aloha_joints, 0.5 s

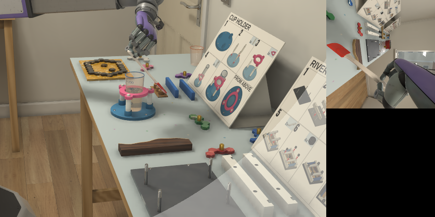R joints 19 99 283 -54 -88 19, 714 -412 219, -59 -38 -71, 54 -84 0, 0, tips 18 37 104, 19 58 103, 7 33 70, -8 29 64, -17 31 56. Torso joints 600. Base. Camera 818 -1889 659, 0 93 -37, 100 2 4
[0.336, 1.734, 0.283, -0.947, -1.532, 0.328, 0.00, 0.018, 0.037, 0.104, 0.019, 0.058, 0.103, 0.007, 0.033, 0.070, -0.008, 0.029, 0.064, -0.017, 0.031, 0.056, 0.600, 0.000, 0.000, 0.000]

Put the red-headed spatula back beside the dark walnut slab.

[0.498, 1.660, 0.248, -0.598, -1.288, 0.608, 0.00, 0.017, 0.039, 0.101, 0.020, 0.052, 0.100, 0.007, 0.033, 0.070, -0.008, 0.029, 0.062, -0.017, 0.031, 0.057, 0.600, 0.000, 0.000, 0.000]
